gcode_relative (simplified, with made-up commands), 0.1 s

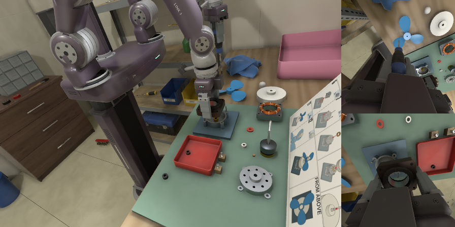R 400 -59 126, 0 1 -100, -2 -100 -1, 79. L 352 244 256, 0 -1 -100, 77 -63 0, 29. Base. Camera 584 -545 497, -49 66 -57, 87 43 -24

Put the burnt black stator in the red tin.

T1 G91 G1 X0.6 Y-21.9 Z-7.2 A0.0 B0.0 C0.0 S68.7
T2 G91 G1 X0.1 Y-0.3 Z0.0 A0.0 B0.0 C0.0 S0.4
